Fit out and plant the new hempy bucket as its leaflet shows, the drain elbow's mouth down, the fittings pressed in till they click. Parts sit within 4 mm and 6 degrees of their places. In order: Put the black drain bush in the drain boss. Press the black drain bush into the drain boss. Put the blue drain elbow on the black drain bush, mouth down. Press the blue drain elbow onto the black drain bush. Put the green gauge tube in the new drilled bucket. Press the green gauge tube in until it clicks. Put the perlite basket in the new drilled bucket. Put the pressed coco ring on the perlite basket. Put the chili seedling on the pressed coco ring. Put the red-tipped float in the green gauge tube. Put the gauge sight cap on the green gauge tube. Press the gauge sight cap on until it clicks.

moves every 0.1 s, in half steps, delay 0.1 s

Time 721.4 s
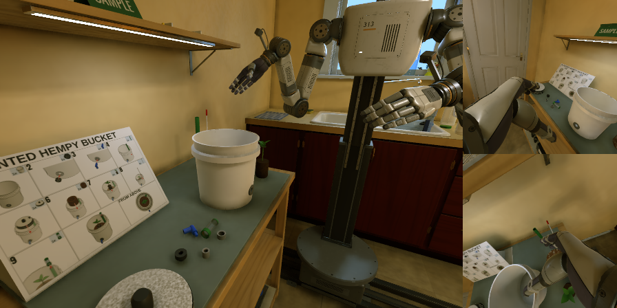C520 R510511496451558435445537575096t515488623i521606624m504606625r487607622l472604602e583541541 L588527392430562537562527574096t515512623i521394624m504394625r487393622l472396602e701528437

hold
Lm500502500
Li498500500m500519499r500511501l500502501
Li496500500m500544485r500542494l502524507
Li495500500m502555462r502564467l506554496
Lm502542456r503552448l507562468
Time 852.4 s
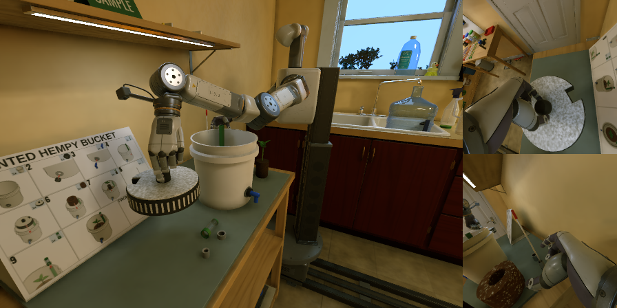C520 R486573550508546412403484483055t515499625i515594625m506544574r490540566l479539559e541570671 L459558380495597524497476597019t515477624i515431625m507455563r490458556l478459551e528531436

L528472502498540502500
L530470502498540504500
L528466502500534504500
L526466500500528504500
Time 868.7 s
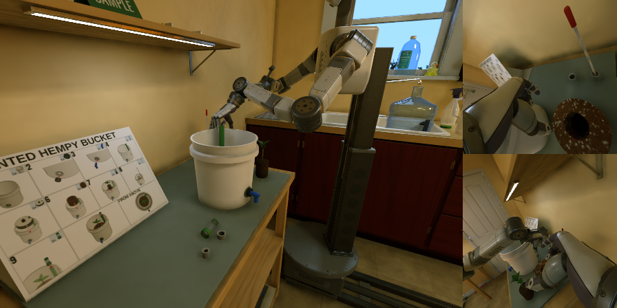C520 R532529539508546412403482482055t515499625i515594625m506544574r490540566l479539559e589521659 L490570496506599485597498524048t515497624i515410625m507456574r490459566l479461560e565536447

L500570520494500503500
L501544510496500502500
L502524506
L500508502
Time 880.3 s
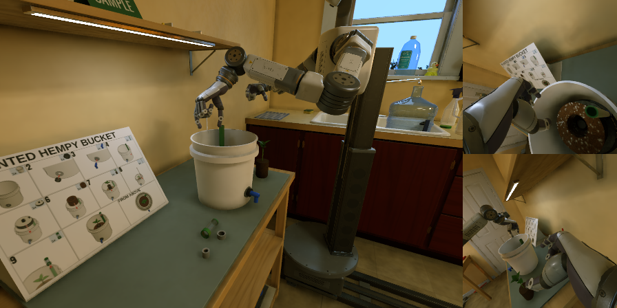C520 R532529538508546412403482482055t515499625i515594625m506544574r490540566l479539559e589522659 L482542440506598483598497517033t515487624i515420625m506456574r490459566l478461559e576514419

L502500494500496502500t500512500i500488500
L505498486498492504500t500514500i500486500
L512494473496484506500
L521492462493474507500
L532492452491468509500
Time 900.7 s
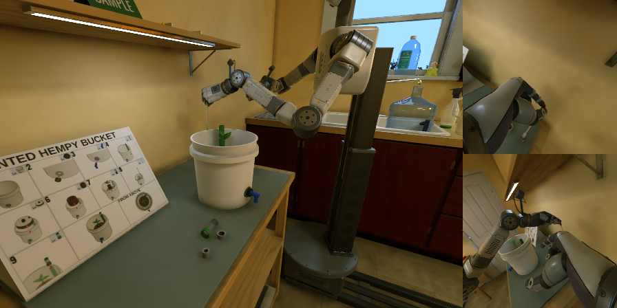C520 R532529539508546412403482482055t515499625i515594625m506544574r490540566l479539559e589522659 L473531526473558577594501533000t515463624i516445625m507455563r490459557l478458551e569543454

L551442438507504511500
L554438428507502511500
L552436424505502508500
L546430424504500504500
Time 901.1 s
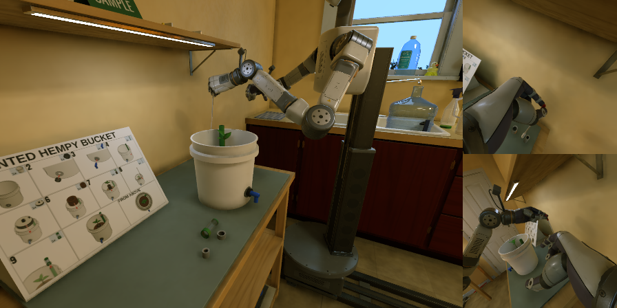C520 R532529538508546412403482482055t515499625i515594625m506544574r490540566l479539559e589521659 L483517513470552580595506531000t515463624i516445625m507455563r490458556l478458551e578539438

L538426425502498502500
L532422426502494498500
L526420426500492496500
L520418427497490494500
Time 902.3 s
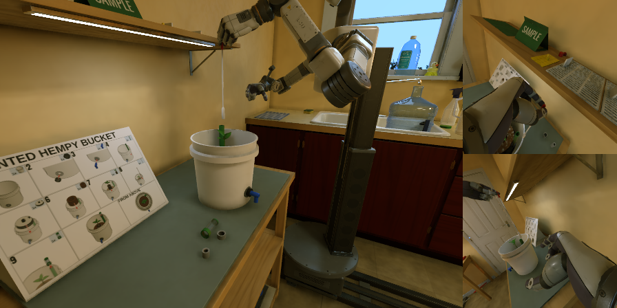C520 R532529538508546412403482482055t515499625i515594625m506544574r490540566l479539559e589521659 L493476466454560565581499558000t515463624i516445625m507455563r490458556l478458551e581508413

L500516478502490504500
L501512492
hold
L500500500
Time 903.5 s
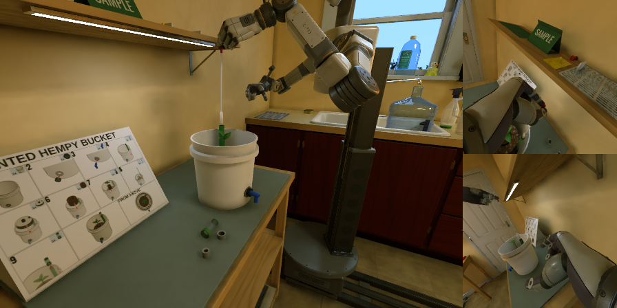C520 R532529538508546412403482482055t515499625i515594625m506544574r490540566l479539559e589521659 L493480462449559563578500563000t515463624i516445625m507455563r490458556l478458551e584512413

L500516500
L500510500
L500504500
hold
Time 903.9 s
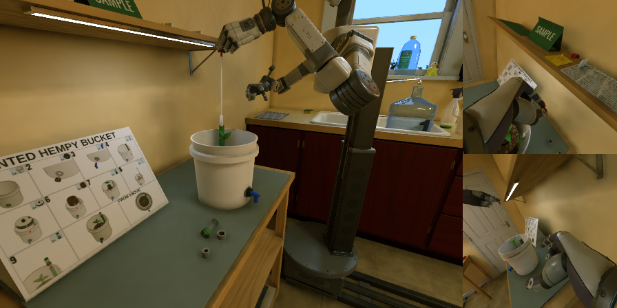C520 R532529538508546412403482482055t515499625i515594625m506544574r490540566l479539559e589521659 L493482462449559563578500563000t515463624i516445625m507455563r490458556l478458551e585514414

hold
L500504500
L500510500
L500522500
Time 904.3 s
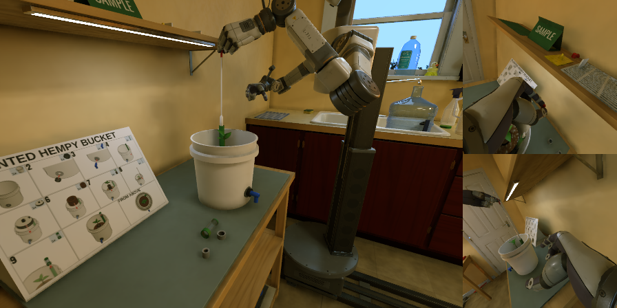C520 R532529538508546412403482482055t515499625i515594625m506544574r490540566l479539559e589521659 L493483462449559563578500563000t515463624i516445625m507455563r490458556l478458551e586515414

L500534498
L500552498502500500500
L498566496
L498580496502500498500
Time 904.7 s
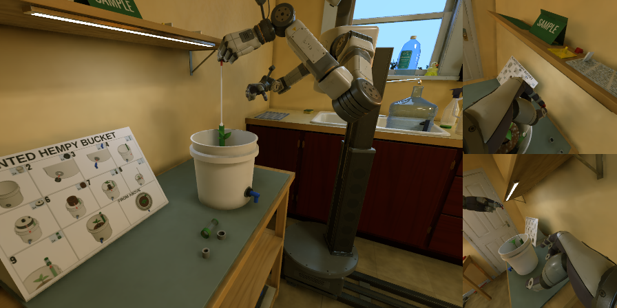C520 R532529538508546412403482482055t515499625i515594625m506544574r490540566l479539559e589521659 L493491461449558563578499563000t515463624i516445625m507455563r490458556l478458551e589519415

L498588496t502489497r500499499
L500594498
L500598500e550548524
L500598500
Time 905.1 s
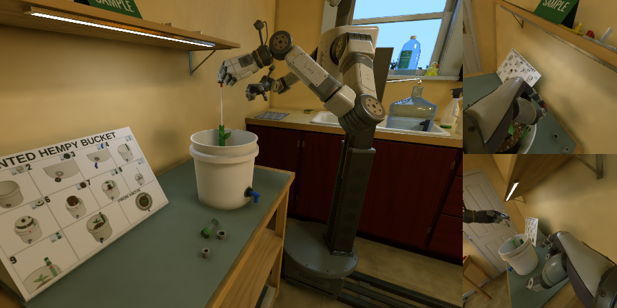C520 R532529538508546412403482482055t515499625i515594625m506544574r490540566l479539559e589521659 L493512461450558564578498563000t515463624i516445625m507455563r490457556l478458551e600533421

L500600500
L500596500
L500588500
L500574500
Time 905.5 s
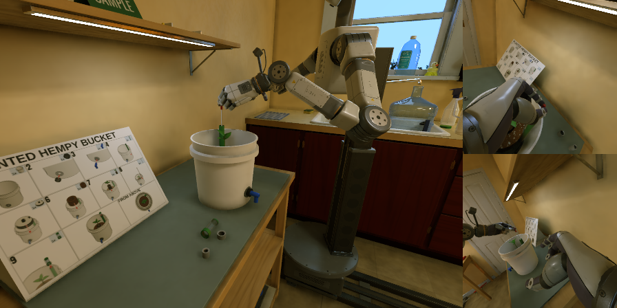C520 R532529538508546412403482482055t515499625i515594625m506544574r490540566l479539559e589522659 L493529461450558564578498563000t515463624i516445625m507455563r490457556l478458551e607539426

L500558500
L500542500
L500532500
L500520500
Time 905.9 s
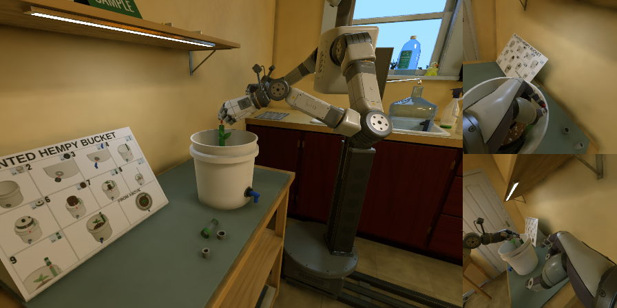C520 R532529538508546412403482482055t515499625i515594625m506544574r490540566l479539559e589522659 L493541461450558564578498563000t515463624i516445625m507455563r490457556l478458551e613544430

L500510500
L500504500
hold
hold
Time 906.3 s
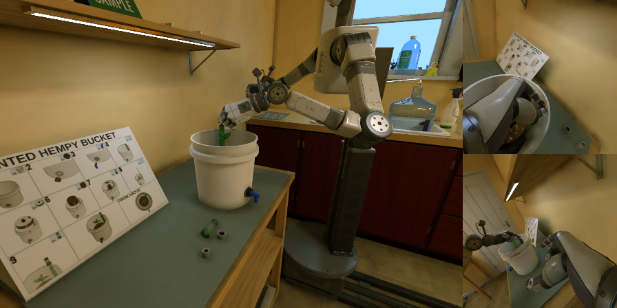C520 R532529538508546412403482482055t515499625i515594625m506544574r490540566l479539559e589522659 L493543461450558564578498563000t515463624i516445625m507455563r490457556l478458551e613544431

Lt501492497i501508497
Lt500497499i500503499
Lt500501500i500499500
Lt500503500i500497500
Lt500505500i500495500
Lt500517499i499482499m500502503r500502504l501502502
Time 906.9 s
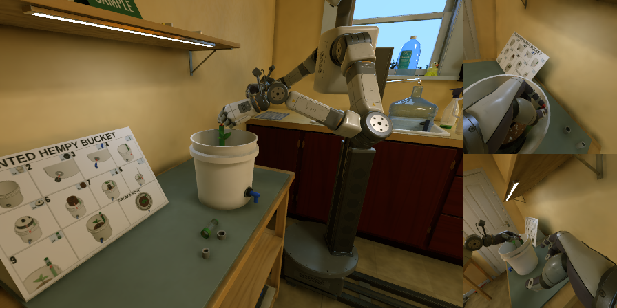C520 R532529538508546412403482482055t515499625i515594625m506544574r490540566l479539559e589522659 L493543461450558564578498563002t515466624i516442625m507455563r490457556l478458551e613544431

Lt500524500i499474500m500503505r500501503l500502505
Lt500520500i499479500m500500506r500502507l500501504
Lt500511500m500500506r500501504l500501503
Lm499499506l500500502
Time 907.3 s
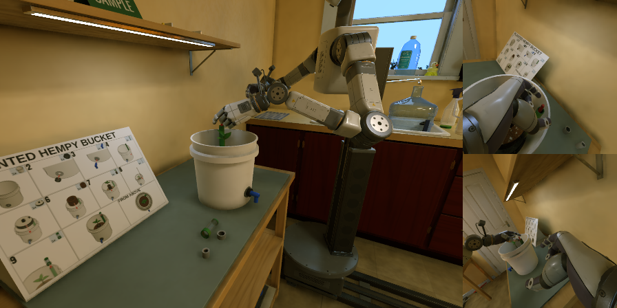C520 R532529538508546412403482482055t515499625i515594625m506544574r490540566l479539559e589522659 L493543461450558564578498563037t515489624i515418625m507456569r490460562l478460556e613544431

Lm499500505r500500502
Ll500500502
Lr500500502
Lr500500502l501500502
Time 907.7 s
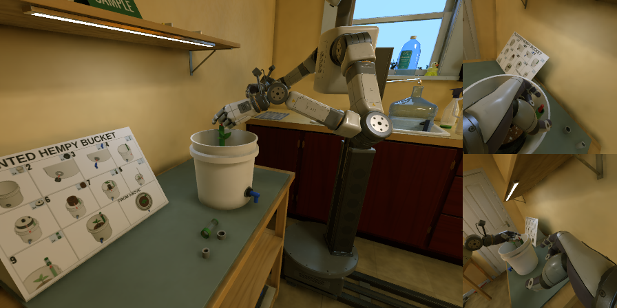C520 R532529538508546412403482482055t515499625i515594625m506544574r490540566l479539559e589522659 L493543461450558564578498563038t515490624i515417625m506457574r490460564l478461558e613544431

L500498498r500500502
L504492494
L509486489
L518474477498500500500
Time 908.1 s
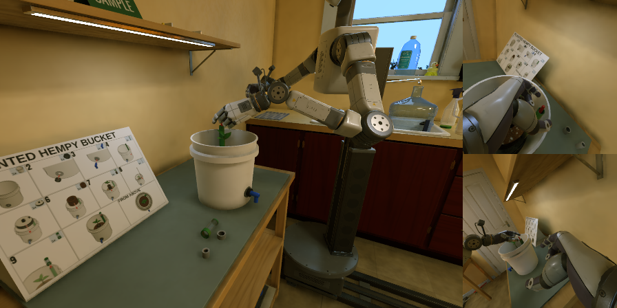C520 R532529538508546412403482482055t515499625i515594625m506544574r490540566l479539559e589522659 L493541460450558564578498563038t515490624i515417625m506457574r490460566l479460559e614543430

L525464468494504498500e517464461
L527456460488508495500e517446445
L528454454482514495500e515436441
L528456448476520496500
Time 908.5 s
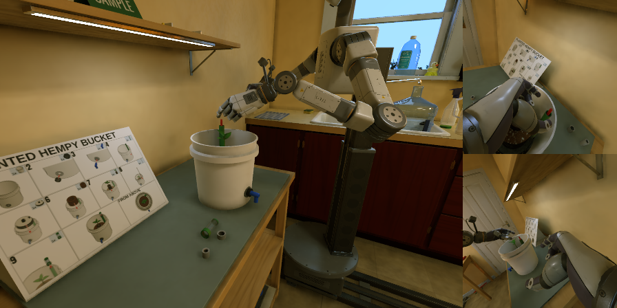C520 R532529538508546412403482482055t515499625i515594625m506544574r490540566l479539559e589522659 L499533452455564561581501559038t515490624i515417625m506457574r490460566l479460559e617534420

L526460446472526498500
L523470444472528502500
L519478439471528506500
L513494435473526508500
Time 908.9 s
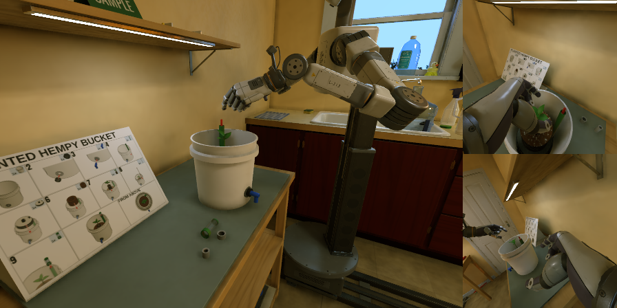C520 R532529539508546412403482482055t515499625i515594625m506544574r490540566l479539559e589522659 L504527440465576555590512541038t515490624i515417625m506456574r490460566l479460559e621523412

L510508431471526510500
L504524428469524510500
L500536426467522509500
L494550425467520509500
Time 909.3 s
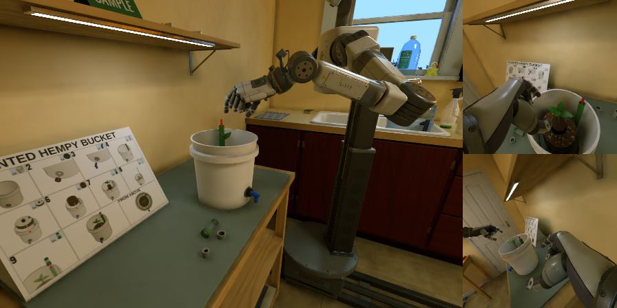C520 R532529538508546412403482482055t515499625i515594625m506544574r490540566l479539559e589522659 L505530427468583546594523524038t515490624i515417625m506456574r490460566l479460559e623521412

L492562427465518509500
L490574431463514507500
L487580435461512507500
L483586440461512505500
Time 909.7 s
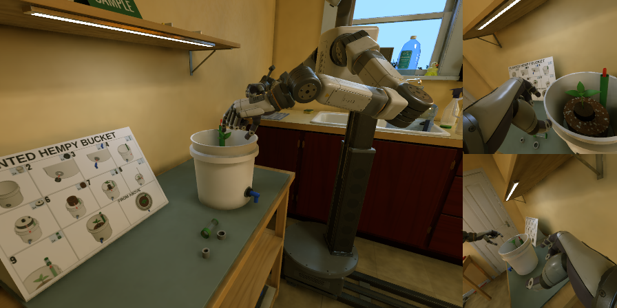C520 R532529538508546412403482482055t515499625i515594625m506544574r490540566l479539559e589522659 L503546410467591526594533503038t515490624i515417625m506456574r490460566l479460559e621523412

L482592444462510503500
L482592452460510501500
L481594460460508501500
L479592468460508501500
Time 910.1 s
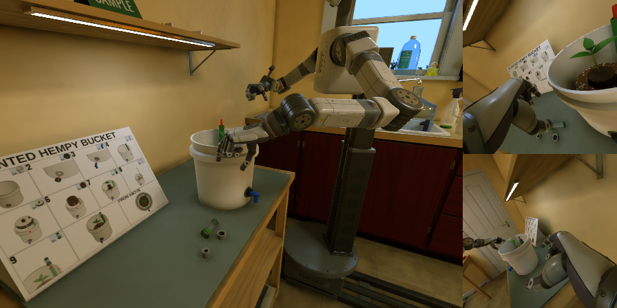C520 R532529538508546412403482482055t515499625i515594625m506544574r490540566l479539559e589522659 L499565398467594502594533487038t515490624i515417625m506456574r490460566l479460559e616526414

L478592476460508499500
L475586484460508497500
L475586492462508497500
L474582498462510497500
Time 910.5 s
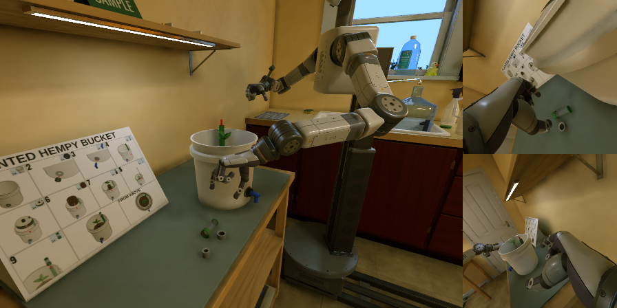C520 R532529538508546412403482482055t515499625i515594625m506544574r490540566l479539559e589522659 L494583394468592478593526473038t515490624i515417625m506456574r490460566l479460559e609531418

L474578504462510497500
L475566508466508497500
L479552512474506498500
L485534509482504499500
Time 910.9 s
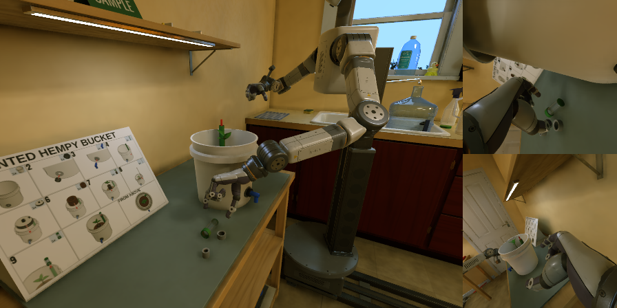C520 R532529538508546412403482482055t515499625i515594625m506544574r490540566l479539559e589522659 L489597394468586459591516463038t515490624i515417625m506456574r490460566l479460559e602536424

L491520507488504499500
hold
hold
L500500500
